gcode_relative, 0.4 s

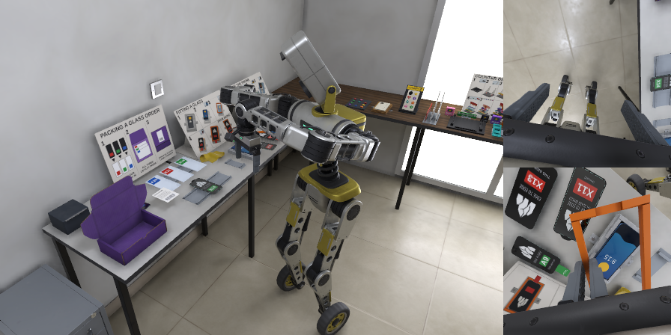R -15 -648 151, 0 0 -100, 31 95 0, 9. L 403 -5 356, 0 0 -100, 0 -100 0, 110. Base. Camera 990 938 1021, -46 -71 -53, -84 54 0

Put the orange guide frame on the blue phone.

T1 G91 G1 X11.4 Y22.9 Z-1.3 A0.5 B0.0 C-30.2 S0.5
